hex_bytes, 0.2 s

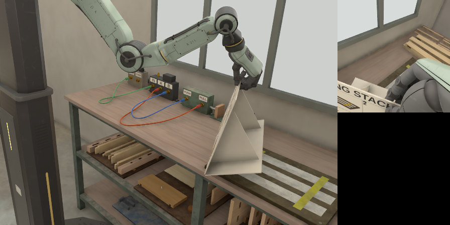R 278 364 1119, -12 88 46, 92 27 -29, 0, tips 19 46 148, 31 62 149, 8 63 148, -14 51 67. Base. Camera 694, 2 40 91, 100 -5 0

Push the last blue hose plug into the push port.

87874F873884784668FFF800800800800800800800800800800800800800800800
